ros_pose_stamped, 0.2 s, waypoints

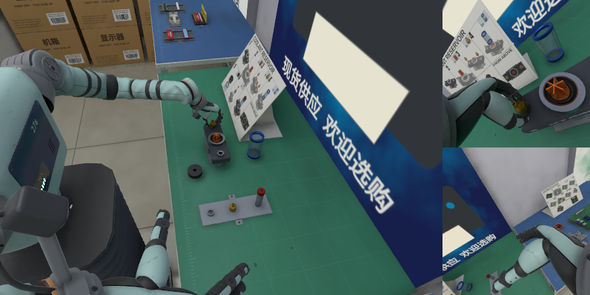R 362 -303 529, 44 75 -48, 71 -63 -33, 81, tips 13 -10 103, 18 89 104, 3 90 105. L 506 353 88, 0 -1 -100, -95 -30 1, 30, tips 13 -19 104, 20 -61 105, 5 -61 105. Base. Camera 352 -412 801, 17 65 -74, 98 -22 3
right_pose: {position: {x: 0.3624, y: -0.3029, z: 0.5285}, orientation: {x: -0.816, y: -0.275, z: -0.385, w: 0.332}}
right_gripper: {position: 0.0806}
right_thumb: {thumb_x: 0.0126, thumb_y: -0.0103, thumb_z: 0.1033}
right_index: {index_x: 0.0178, index_y: 0.0890, index_z: 0.1043}
right_middle: {middle_x: 0.0034, middle_y: 0.0896, middle_z: 0.1053}
left_pose: {position: {x: 0.5064, y: 0.3529, z: 0.0878}, orientation: {x: 0.806, y: -0.592, z: 0.002, w: 0.006}}
left_gripper: {position: 0.0295}
left_thumb: {thumb_x: 0.0131, thumb_y: -0.0187, thumb_z: 0.1039}
left_index: {index_x: 0.0203, index_y: -0.0608, index_z: 0.1050}
left_middle: {middle_x: 0.0052, middle_y: -0.0609, middle_z: 0.1049}
base: {forward: 0.0000, left: 0.0000, turn_left: 0.000}

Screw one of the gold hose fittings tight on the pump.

right_pose: {position: {x: 0.3628, y: -0.3035, z: 0.5283}, orientation: {x: -0.816, y: -0.275, z: -0.384, w: 0.333}}
left_pose: {position: {x: 0.5083, y: 0.3533, z: 0.0884}, orientation: {x: 0.913, y: -0.407, z: 0.000, w: 0.000}}
left_gripper: {position: 0.0253}
left_thumb: {thumb_x: 0.0131, thumb_y: -0.0227, thumb_z: 0.1039}
left_index: {index_x: 0.0203, index_y: -0.0568, index_z: 0.1050}
left_middle: {middle_x: 0.0052, middle_y: -0.0569, middle_z: 0.1049}
base: {forward: -0.0001, left: 0.0000, turn_left: 0.000}
